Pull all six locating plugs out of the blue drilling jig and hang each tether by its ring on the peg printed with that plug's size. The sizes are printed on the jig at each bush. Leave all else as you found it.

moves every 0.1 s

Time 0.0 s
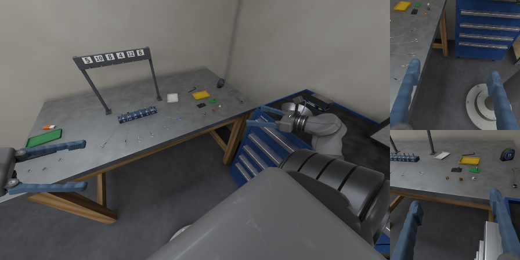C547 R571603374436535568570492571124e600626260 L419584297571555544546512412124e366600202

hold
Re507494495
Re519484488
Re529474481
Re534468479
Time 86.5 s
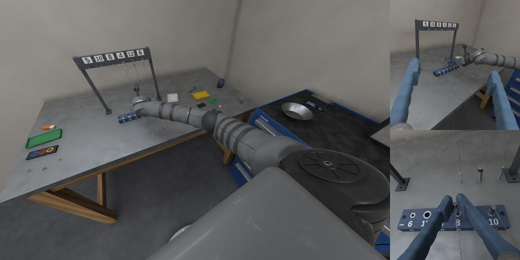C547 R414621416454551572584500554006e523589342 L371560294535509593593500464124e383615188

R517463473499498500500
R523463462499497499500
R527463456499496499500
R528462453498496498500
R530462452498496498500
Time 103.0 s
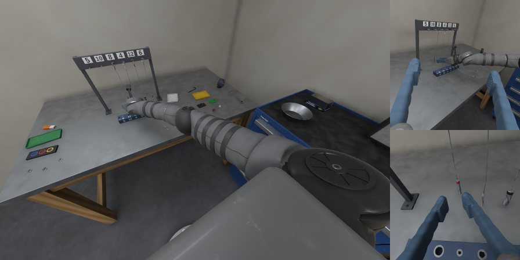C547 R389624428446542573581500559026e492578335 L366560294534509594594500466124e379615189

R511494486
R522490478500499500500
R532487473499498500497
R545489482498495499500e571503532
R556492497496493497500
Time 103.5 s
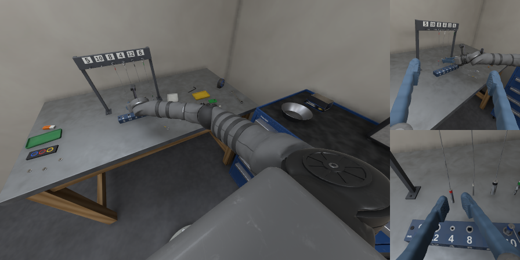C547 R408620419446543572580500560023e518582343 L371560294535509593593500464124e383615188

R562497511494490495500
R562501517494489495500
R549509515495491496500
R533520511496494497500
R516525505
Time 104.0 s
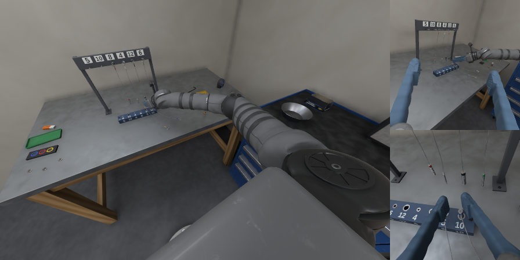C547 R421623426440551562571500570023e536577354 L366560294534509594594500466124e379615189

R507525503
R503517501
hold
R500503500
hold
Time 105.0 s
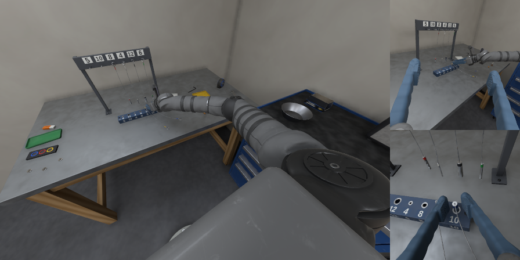C547 R423629426440551561571500570023e537579353 L366560294534509594594500466124e379615189

hold
hold
hold
hold
hold
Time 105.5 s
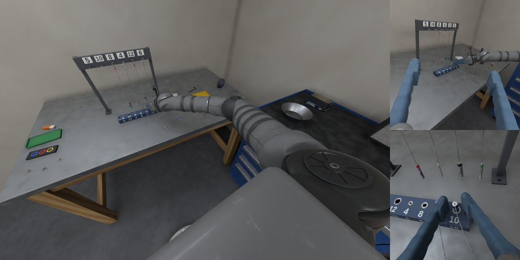C547 R423628426440551561571500570023e537579353 L366560294534509594594500466124e379615189

hold
hold
hold
hold
hold
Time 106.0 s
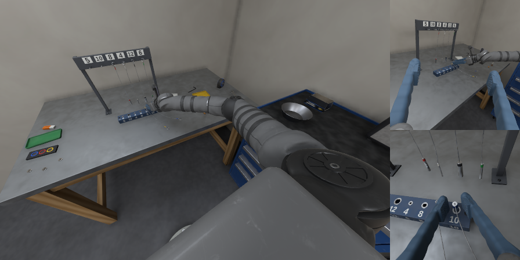C547 R423628426440551561571500570023e537579353 L366560294534509594594500466124e379615189

hold
hold
hold
hold
hold
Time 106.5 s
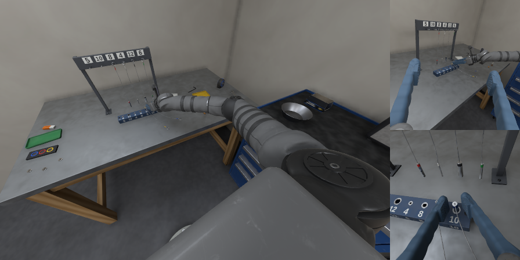C547 R423628426440551561571500570023e537579353 L366560294534509594594500466124e379615189

hold
hold
hold
hold
hold
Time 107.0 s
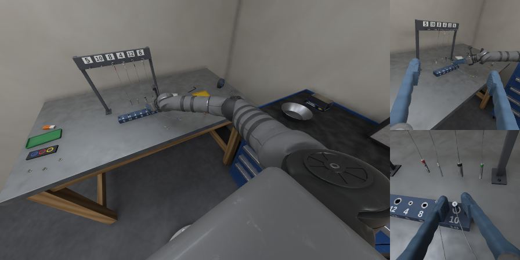C547 R423628426440551561571500570023e537579353 L366560294534509594594500466124e379615189

hold
hold
hold
hold
hold
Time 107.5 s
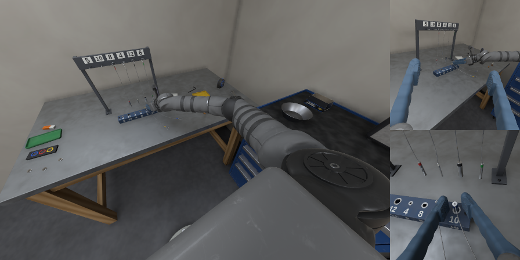C547 R423628426440551561571500570023e537579353 L366560294534509594594500466124e379615189

hold
hold
hold
hold
hold
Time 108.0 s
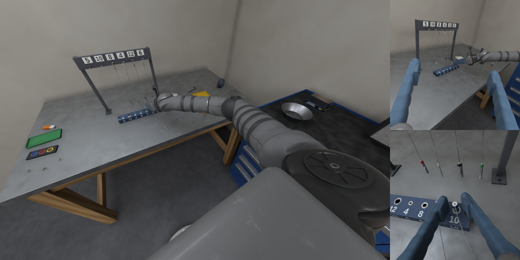C547 R423628426440551561571500570023e537579353 L366560294534509594594500466124e379615189

hold
hold
hold
hold
hold
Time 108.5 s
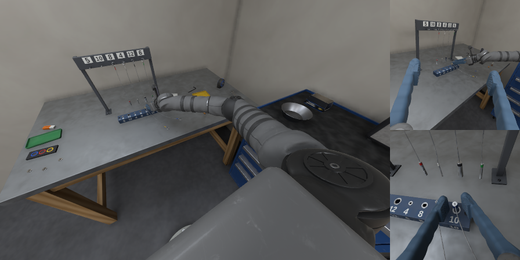C547 R423628426440551561571500570023e537579353 L366560294534509594594500466124e379615189

hold
hold
hold
hold
hold
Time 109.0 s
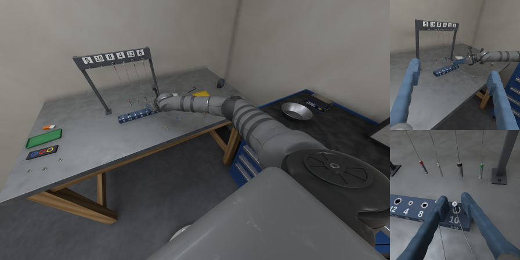C547 R423628426440551561571500570023e537579353 L366560294534509594594500466124e379615189

hold
R500500500500500500477
hold
hold
hold
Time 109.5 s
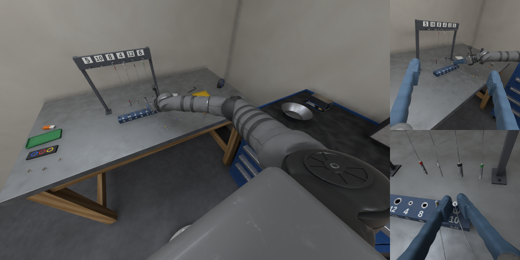C547 R423629426440551561571500570008e537579353 L366560294534509594594500466124e379615189

hold
hold
R500497500
R500491500
R501482500
R502473501
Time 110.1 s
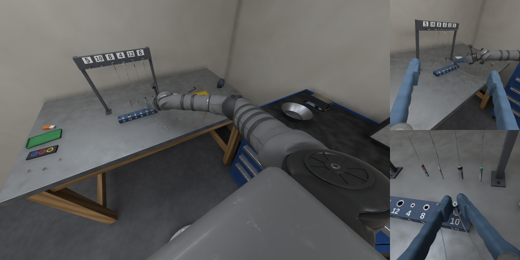C547 R429625425440551562572500570008e543578351 L371560294535509593593500465124e383615188

R509470507500502500500
R520470516500506500500
R529473523500508500500
R535474528500510500500
R536476530500511500500
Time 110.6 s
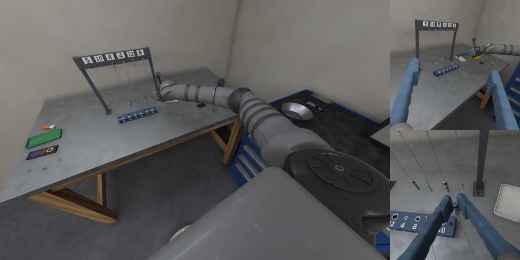C547 R432613434445551566577500564008e543572356 L366560294534509594594500466124e379615189

R537477531500512500500
R538477531500512500500
R539477530500512500500
R538477530500512500500
R538476531500512500500
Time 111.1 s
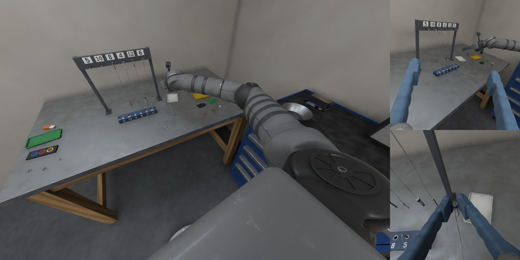C547 R448604447457551575587500550008e548567357 L366560294534509594594500466124e379615189

R536476518500511500500
R535476497500510499500
R531476473500508499500
R527477456499506499500
R523479446
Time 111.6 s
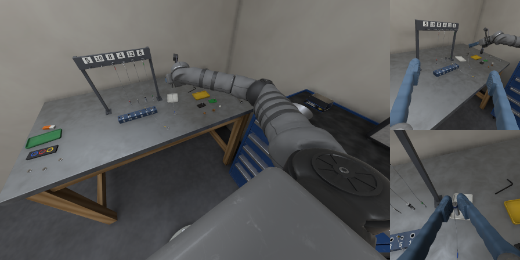C547 R462594441467552579592500539008e558563356 L366560294534509594594500466124e379615189

R522479442498502499500
R520477445497501499500
R517473453
R511470465
R504467477
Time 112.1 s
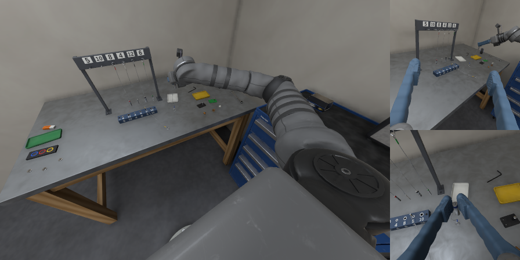C547 R469583421468553578593500537008e571559354 L366560294534509594594500466124e379615189

R496466487499499500500
R489467493500498500500
R482470497502497501500
R476473498503497501500
R470474500504497502500
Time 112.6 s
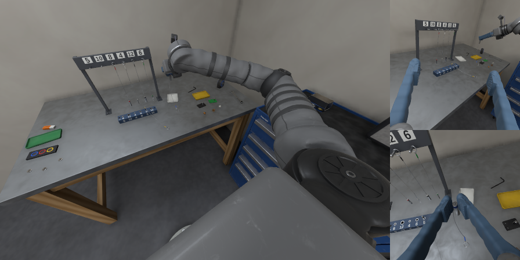C547 R463570419466552578592500540008e567554355 L366560295534509594594500466124e379615189

R463472499504496503500
R457468500505496503500
R452464499506495503500e463486505
R448461499506495504500
R446458499507494504500
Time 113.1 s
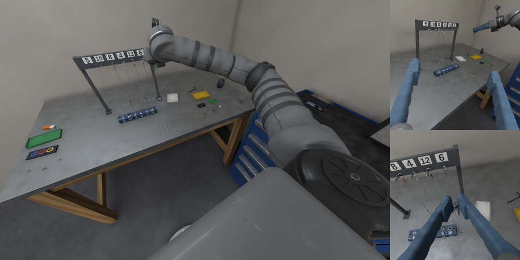C547 R451556417460545580589501545008e559550355 L371560294535509593594500465124e383615188

R445458499507494504500
R444458499507494504500
R444458499507494505500
R445458500507494504500
R445457499507494505500
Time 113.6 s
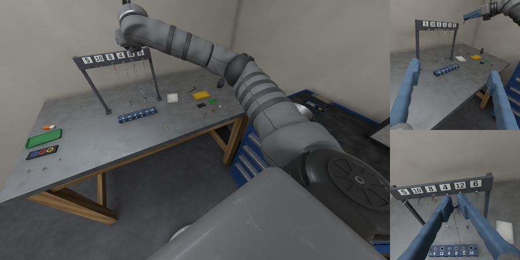C547 R423540419451536579585501553008e534543357 L366560295534509594594500466124e379615189

R445457499507494504500
R444458499507494505500
R445458499507495504500
R447460499507495504500
R451462499506495504500
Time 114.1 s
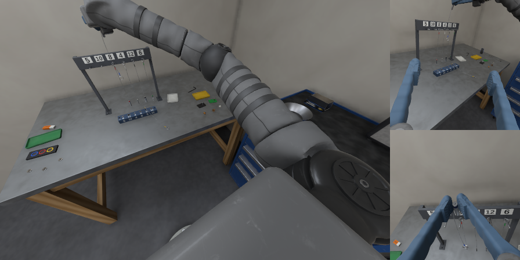C547 R404521417443526578581501559008e519535348 L371560294535509593594500465124e383615188

R457467499506495504500
R463471500505496504500
R469476500504497503500
R475480500503498502500
R481485500503498502500
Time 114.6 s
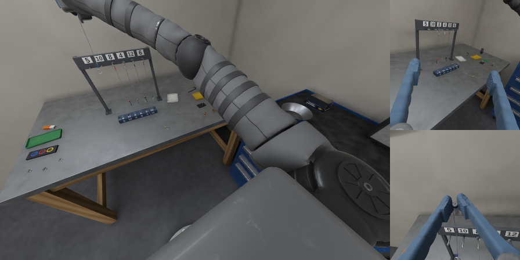C547 R390510417438519576578500563008e504529339 L371560294535509593594500465124e383615188

R487490500
R493495500
R496497500
hold
hold
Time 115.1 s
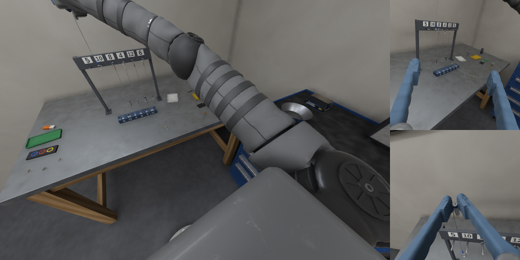C547 R381508418436517575576500564008e494527337 L366560294534509594594500466124e379615189

hold
hold
hold
hold
hold
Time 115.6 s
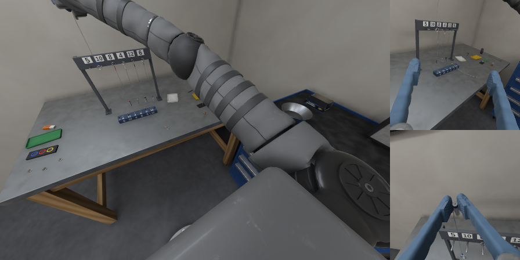C547 R381508418436517575576500564008e494527337 L366560294534509594594500466124e379615189

hold
hold
hold
hold
hold
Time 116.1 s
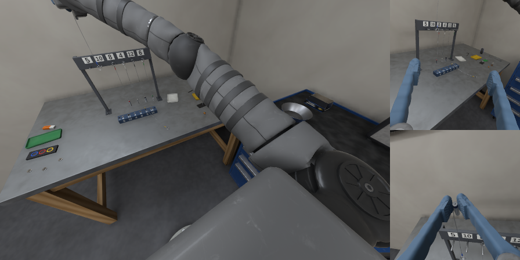C547 R381508418436517575576500564008e494527337 L366560294534509594594500466124e379615189

hold
hold
hold
hold
hold
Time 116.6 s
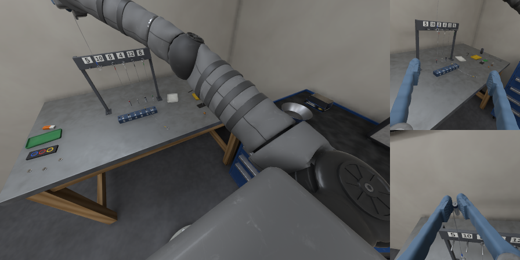C547 R381508418436517575576500564008e494527337 L366560294534509594594500466124e379615189

hold
hold
hold
hold
hold
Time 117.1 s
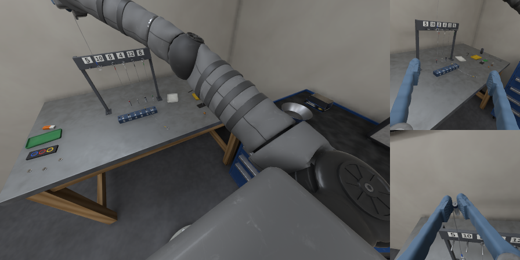C547 R381508418436517575576500564008e494527337 L366560294534509594594500466124e379615189

hold
R500500502502499501500
R500500504503498503500
R501501506505497504500
R500501506505496505500
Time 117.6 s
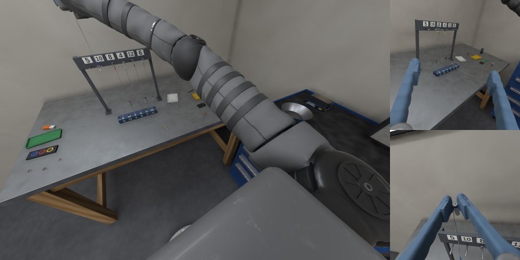C547 R381508419435512575575500566008e495528339 L366560294534509594594500466124e379615189

R500501505506497505500
R500501505505497505500
R500500503
hold
hold
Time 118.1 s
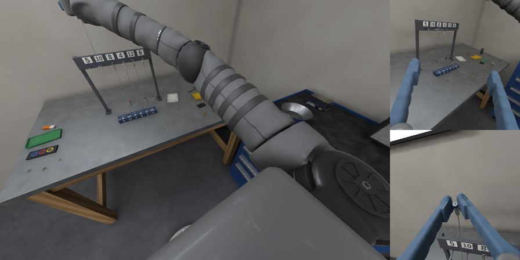C547 R381508421432505573573500568008e498532342 L366560294534509594594500466124e379615189

hold
hold
hold
hold
hold
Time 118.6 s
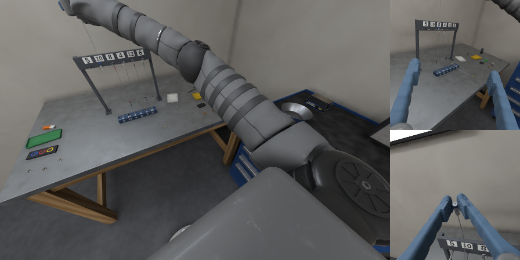C547 R381508421432505573573500568008e498532342 L366560295534509594594500466124e379615189

hold
hold
hold
hold
hold
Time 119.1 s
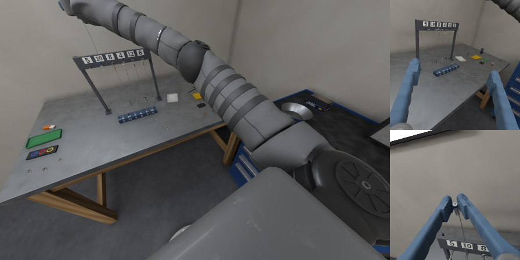C547 R381508421432505573573500568008e498532342 L366560294534509594594500466124e379615189

hold
hold
hold
hold
hold
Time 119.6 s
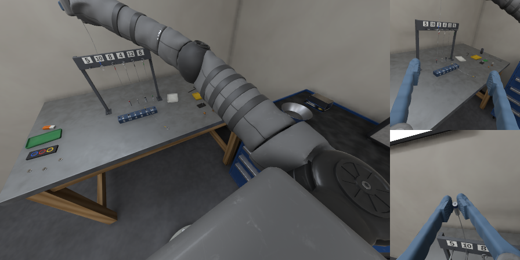C547 R381508421432505573573500568008e498532342 L366560294534509594594500466124e379615189

hold
hold
hold
hold
hold
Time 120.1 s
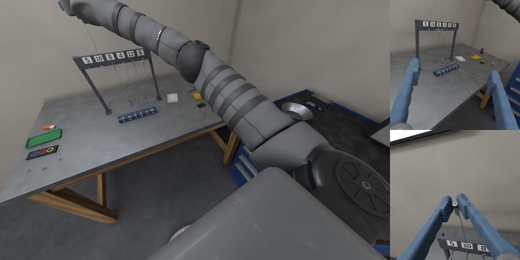C547 R381508421432505573573500568008e498532342 L366560294534509594594500466124e379615189

hold
hold
R496499501501500501500
R492499502502499502500
R487499507505499504500
